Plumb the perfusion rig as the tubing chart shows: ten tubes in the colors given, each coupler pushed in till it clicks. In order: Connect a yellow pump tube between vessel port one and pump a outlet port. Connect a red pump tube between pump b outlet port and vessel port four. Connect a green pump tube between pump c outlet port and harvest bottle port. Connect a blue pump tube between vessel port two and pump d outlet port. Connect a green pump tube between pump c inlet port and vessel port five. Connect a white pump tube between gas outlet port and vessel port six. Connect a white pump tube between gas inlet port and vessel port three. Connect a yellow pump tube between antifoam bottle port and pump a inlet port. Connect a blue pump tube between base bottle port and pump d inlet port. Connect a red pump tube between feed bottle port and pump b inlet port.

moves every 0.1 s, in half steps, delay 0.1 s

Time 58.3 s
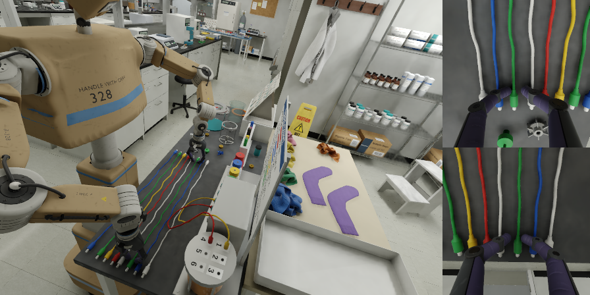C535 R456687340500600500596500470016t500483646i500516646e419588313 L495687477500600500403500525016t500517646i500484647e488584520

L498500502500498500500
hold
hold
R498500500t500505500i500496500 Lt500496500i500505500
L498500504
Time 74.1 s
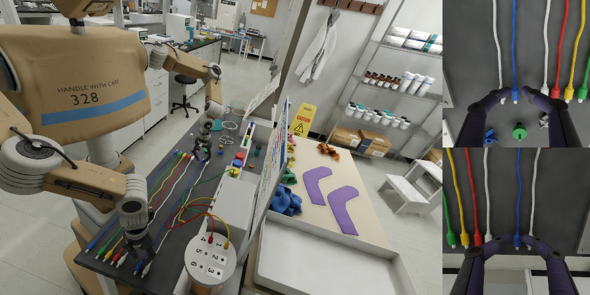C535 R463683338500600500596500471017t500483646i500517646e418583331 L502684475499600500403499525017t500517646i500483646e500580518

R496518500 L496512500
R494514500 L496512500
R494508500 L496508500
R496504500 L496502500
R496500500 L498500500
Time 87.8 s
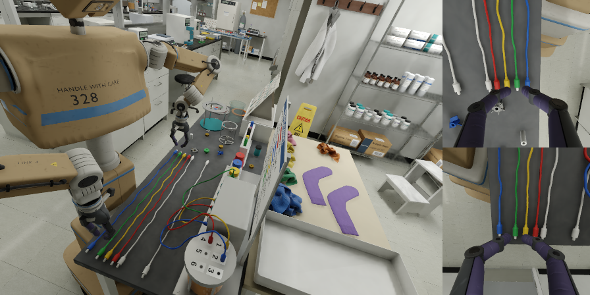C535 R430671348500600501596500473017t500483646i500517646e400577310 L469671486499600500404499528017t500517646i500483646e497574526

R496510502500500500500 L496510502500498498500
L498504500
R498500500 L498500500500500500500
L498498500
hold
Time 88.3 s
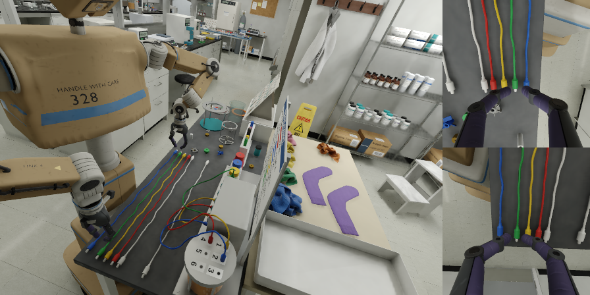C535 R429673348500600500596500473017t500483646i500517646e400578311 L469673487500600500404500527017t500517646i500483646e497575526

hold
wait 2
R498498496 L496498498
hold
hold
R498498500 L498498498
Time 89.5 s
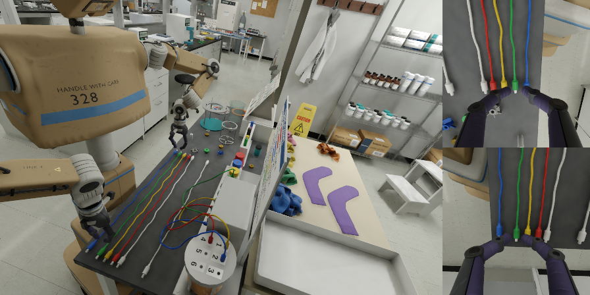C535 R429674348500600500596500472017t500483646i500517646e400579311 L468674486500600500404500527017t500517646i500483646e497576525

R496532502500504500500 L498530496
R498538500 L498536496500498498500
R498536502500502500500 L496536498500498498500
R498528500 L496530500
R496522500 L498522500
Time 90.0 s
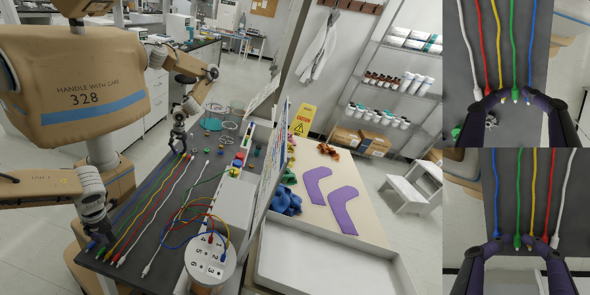C535 R429684348499600500595501470017t500483646i500517646e400585313 L468684485500600501403500526017t500517646i500483646e497582523

R496516500 L498516500
R496514500 L496514500
R496510500 L498508498
R496504500 L498502498
hold
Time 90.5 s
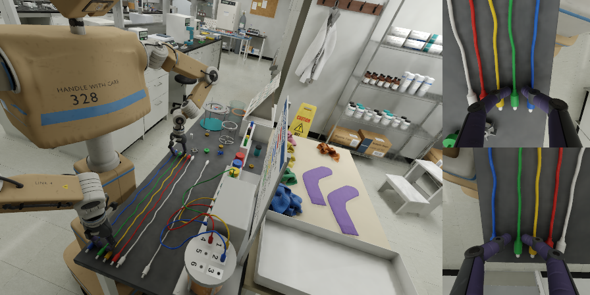C535 R429687348500600500596500470017t500483646i500516646e399587314 L468687485500600500403500526017t500517646i500483646e496583522

L498500500
hold
Li500501500
Rt500504500i500496500 Lt500495500i500504500
R496500500
R496502498t500504500i500496500 L500500502i500504500
Rt500504500i500496500 Lt500495500i500504500
Rt500504500i500496500 Li500504500
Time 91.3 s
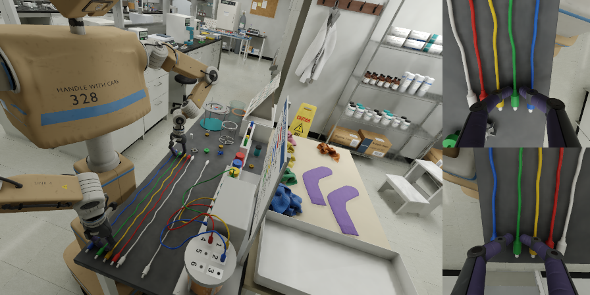C535 R429687348500600500596500470009t500487646i500513646e399587314 L468687485500600500403500526008t500512646i500487646e496583522

Rt500504500i500496500 Lt500496500i500504500
Rt500504500i500496500 Lt500501500i500505500
Rt500501500i500499500 Lt500495498i500507497
Rt500506497i500491496 Lt500489495i500515493
R500500500t500512494i500482491 L498496500500500500500t500483492i500522488
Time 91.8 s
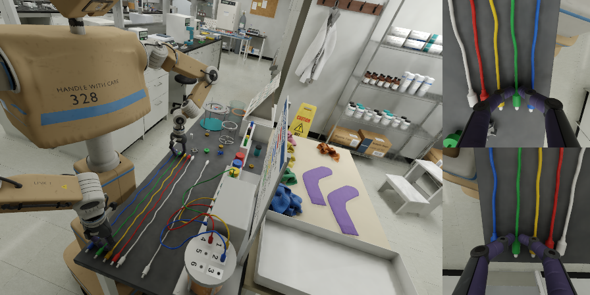C535 R429687348499600500596501470003t500490646i500510646e399587314 L468687485500600500403500526002t500510646i500491646e496583522

R500492500t500516493i500478489 L498488498i500521489
R504474502502502496500t500515493 L500468494498504502500
R510454502504506494500t500513494i500481491 L504448486494510504500t500489495i500516492
R522436498512512486500t500508496i500487494e479462470 L515426474488522508500t500493498i500510496
R536426495520518478500t500504498i500492497e459456459 L525412463484534514500t500492497i500511495
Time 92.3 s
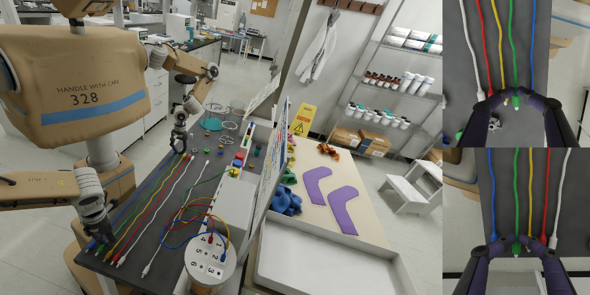C535 R432679348504600504594497466001t500492645i500510646e397583310 L470677482497600495406498533001t500509646i500491646e496577526

R548418491527522473500 L537408447480542514500t500491496i500513494
R554420489529522471500 L547412435478546510500t500490495i500515493
R560424485529522469500 L552422423478546506500
R564426483529524469500t500506497i500490496 L556432415480544504500t500488495i500517492
R568432481529524471500t500507497i500489496 L554442407480542500500t500488494i500518491
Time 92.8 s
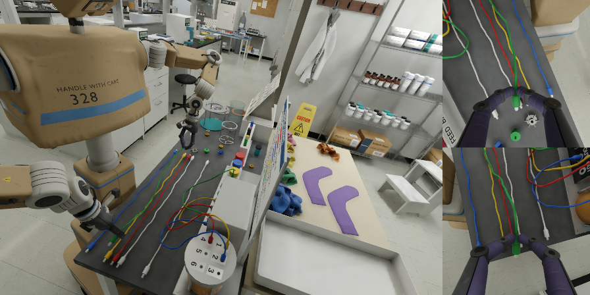C535 R448659346533591524582485445002t500491646i500509646e382575301 L482656464484597481426501567001t500508646i500491646e499565526

R570436481529524471500t500508497i500488495 L550450403482542496500t500487493i500520490
R574440482529524469500t500509496i500487494 L546460399484542492500
R574444482529524469500t500510496i500486494 L544468395484540488500t500485493i500522489
R578448480529524469500t500511495i500484493e490514502 L540476391486538484500e534490407
R580454482529524469500i500483492e502520506 L536486389488538480500e528490397
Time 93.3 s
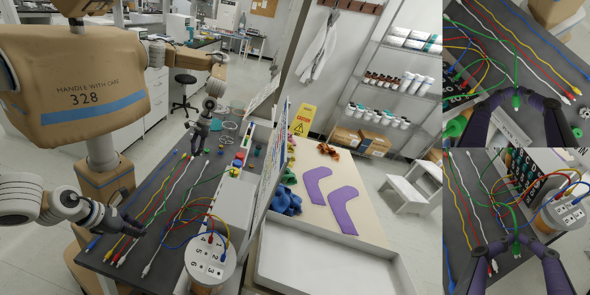C535 R469643341561571535564482425001t500491646i500509646e375577300 L495647437483595474457517588001t500508646i500491646e508563506

R584460482529524469500t500512494i500482491 L532494385492538478500e520490386
R586466482529524469500t500513494i500481491 L528502385495538476500
R588474482527524469500t500514494i500480490 L524514388499538472500
R588484484527524469500t500515493i500479489 L520524392501538470500
R584496486525522471500 L514534402503534470500
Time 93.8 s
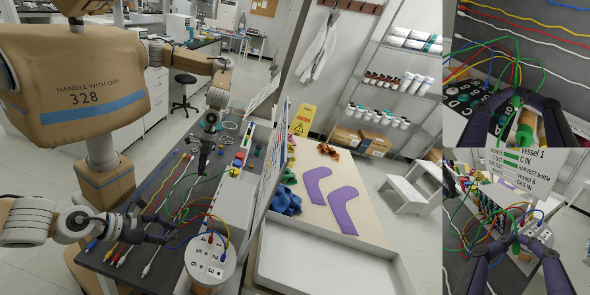C535 R493635335584542534542489410001t500491646i500509646e380587305 L503649407495597475495525597001t500508646i500491646e510562475

R580506488525522475500 L512542412505532470500
R570518491521520476500 L509550430509528472500
R556526497516516480500 L507550448509524476500
R538528503512512486500t500514494i500480490 L505546466506518480500
R524526507508508492500t500509496i500486494 L504538482504512486500
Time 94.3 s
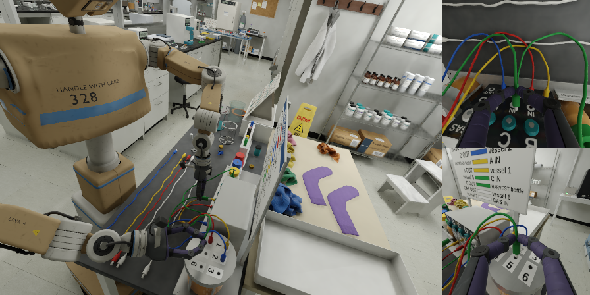C535 R511639332594519526527499404001t500491646i500509646e392600318 L506662389510598481524516596001t500508646i500491646e501568450

R514522506t500505498i500492497 L502528492
R508516506500502498500 L502520498
R504508504 L502512502500500498500
R500502504500502500500 L500504502
R498498502
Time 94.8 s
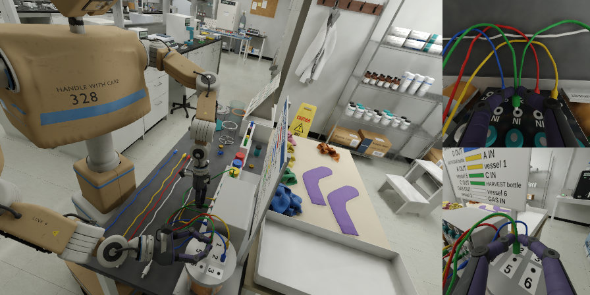C535 R513643332595517525525500403002t500491646i500510647e395603323 L507667387513598482527514595001t500508646i500491646e498571447

L498498502
L498498502
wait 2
R498496504
hold
R498496506 L498496504
L498496506
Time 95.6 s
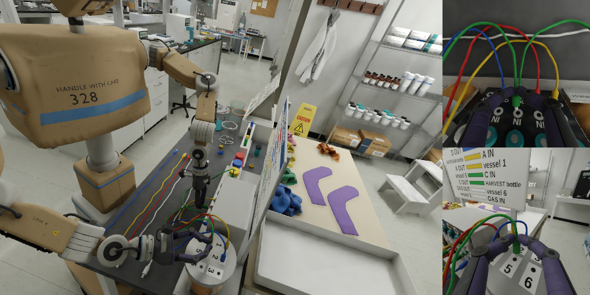C535 R513643332595517524525500403002t500491646i500510647e395603324 L507667387513597482527514595001t500508646i500491646e498571447

R498494506
hold
R498496502
hold
hold
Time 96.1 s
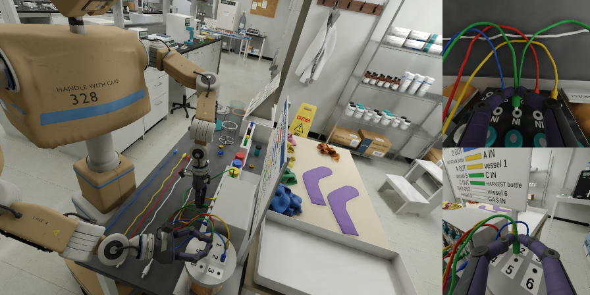C535 R513643333595517524525500403002t500491646i500510647e395603324 L507667387513597482527514595001t500508646i500491646e498571447

hold
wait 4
R494504504 L508496502
R492510504 L516496500
R496510504 L516498498
R502506504 L510502498
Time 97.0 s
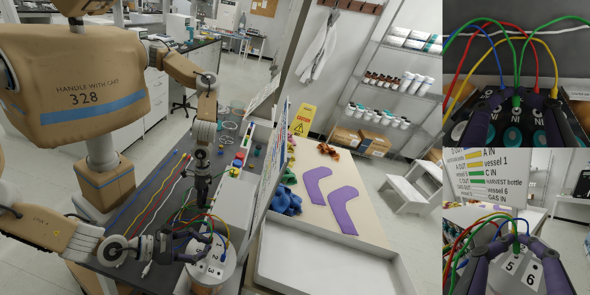C535 R513645333595517524525500403002t500491646i500510647e395604325 L510667387513597482527514595001t500508646i500491646e498571447

R504504504 L506504500
R504502504 L506502502
R502502504 L506500502
R500502504 L504500500
R494502502 L504494502
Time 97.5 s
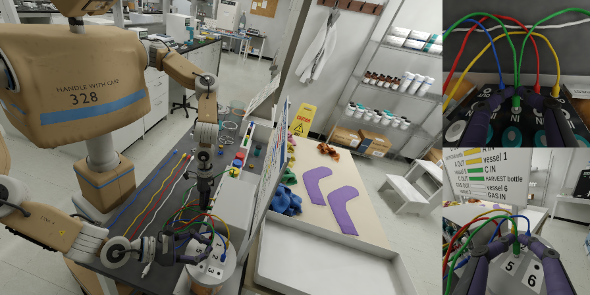C535 R514647333595517524525500403002t500491646i500510647e398605327 L512669386513598482527514595001t500508646i500491646e497572446

R490500498 L504488502
R488500496 L504484502
R488502498 L504484502
R490502500 L504488504t500490495i500516492
Lt500494497i500510496
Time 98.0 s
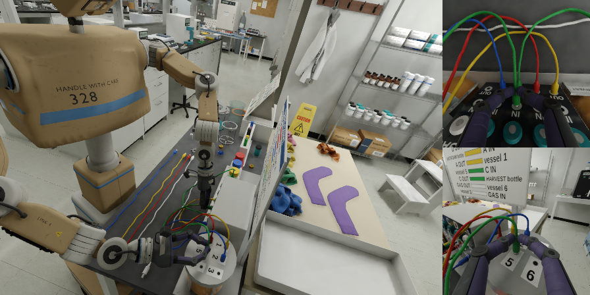C535 R512647332596517524525500403002t500491646i500510647e396605326 L512666386513598482527514595001t500508646i500491646e498571446

Lt500495498i500508497
hold
R498502502
R498506502 L506496500
R498512502 L510496498
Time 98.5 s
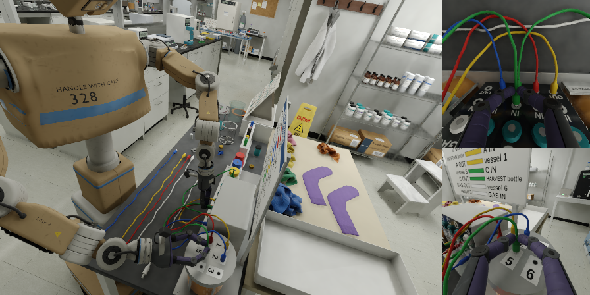C535 R512647332596517524525500403002t500491646i500510647e396605326 L512666386513598482527514595002t500509646i500491647e498571446

R498518502 L516496498
R498524500 L520498498
R496528500 L524498497
R496532500 L528496497
R496534500 L530496497
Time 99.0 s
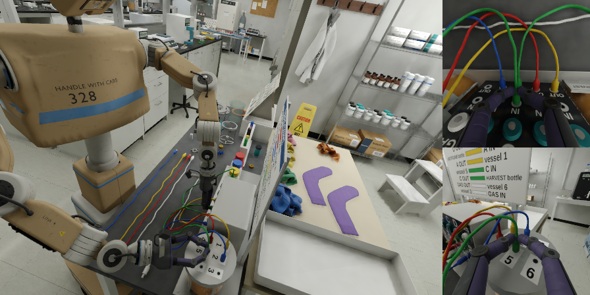C535 R512649332596514525525500403002t500491646i500509646e399606330 L514666386512598482527514595002t500509646i500491647e496571444

R498538500e512508514 L528498497
Rt500507497i500490496e510508512 L528498497e498494494
hold
R498520500 L520498498
R498510502t500508497i500488495 L512496500
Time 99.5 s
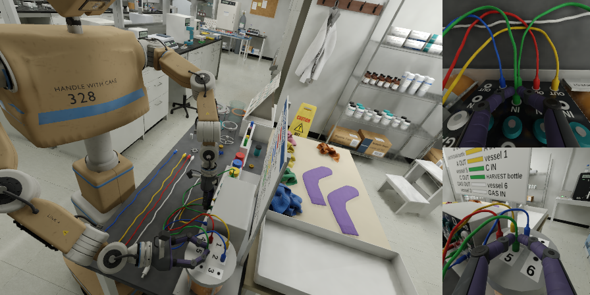C535 R512650332596515525525500403002t500491646i500509646e400606331 L514666386511598482527514595001t500509646i500491646e496571444

R496502502t500509496i500487494 L504498502
R496496504t500506497i500491496 L500498504
R496496504t500506498i500492497 L500496504
R496496504
hold
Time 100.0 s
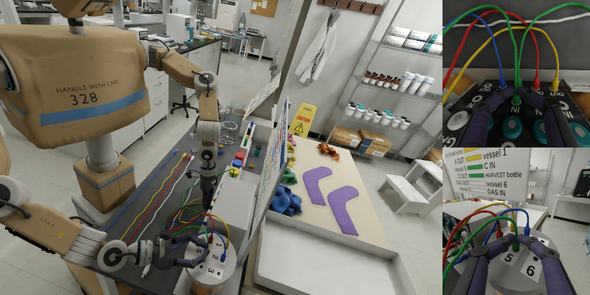C535 R512649332595517524525500403002t500491646i500509646e397606327 L514666386513598482527514595001t500509646i500491646e498570445

hold
L498496504
hold
hold
hold
hold
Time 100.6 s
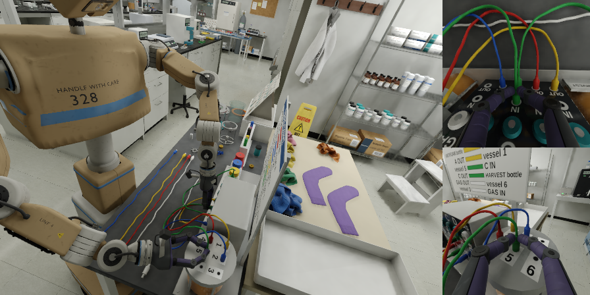C535 R512649332595517524525500403002t500491646i500510647e397606327 L514666386513597482527514595002t500509646i500490646e498570445

Rt500503498i500494497 L498498502t500497498i500506497
R498496502t500498499i500500499 Lt500502499i500500499
Rt500493500i500506500 Lt500507500i500494500
Rt500493500i500507500 Lt500507500i500493500
Rt500494501i500507501 Lt500506501i500493501
Ri500503500 Li500497500
Rt500499500 Lt500501500
hold
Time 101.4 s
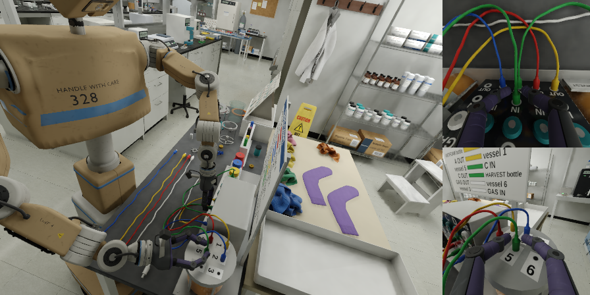C535 R512649332595517524525500403017t500483646i500517646e397606327 L514666386513597482527514595017t500517646i500484646e498570445

R498494502
R498492502 L496498504
R494492502 L496494504
R490492502 L496488506
R476486497498496504500 L492474516500496500500
R460478493492494508500 L487460528500492502500
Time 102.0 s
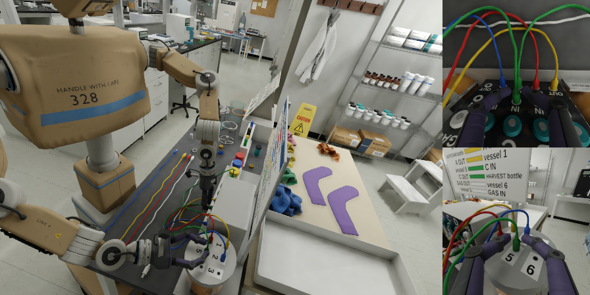C535 R510648332595518525525500403017t500483646i500517646e394605324 L513664387513597482526514596017t500517646i500484646e499568447

R448464495484486516500 L479448550500478504500
R444454499475478525500 L472446573502462506500
R442452501469472533500 L472452593502452508500
R438454503465468535500 L474462605502446510500e529482571
R434462507465468537500 L478472614502444510500e524486575
